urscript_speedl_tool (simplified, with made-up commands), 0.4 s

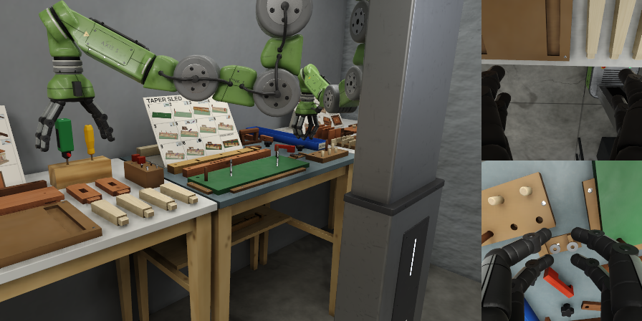R 278 331 1564, -1 100 -1, -87 -1 -49, 22, tips 18 -19 147, 18 19 146, -18 19 147, -18 -19 147. L -379 193 844, 0 100 0, 73 0 68, 126, tips 18 74 147, 18 -74 147, -18 -74 147, -18 74 147. Base. Camera 436, 0 27 96, 100 -1 0

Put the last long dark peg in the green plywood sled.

right: speedl(in_tool([-0.045, -0.230, 0.001, 0.00, 0.01, 0.24]), a=5)
right: rq_move(211)
right: set_thumb([0.000, 0.000, 0.000])
right: set_index([0.000, 0.000, 0.000])
right: set_middle([0.000, 0.000, 0.000])
right: set_ring([0.000, 0.000, 0.000])
left: speedl(in_tool([0.000, 0.001, 0.000, 0.00, 0.00, 0.00]), a=5)
left: rq_move(0)
left: set_thumb([0.000, 0.000, 0.000])
left: set_index([0.000, 0.000, 0.000])
left: set_middle([0.000, 0.000, 0.000])
left: set_ring([0.000, 0.000, 0.000])
set_base([0.000, 0.000, 0.000])
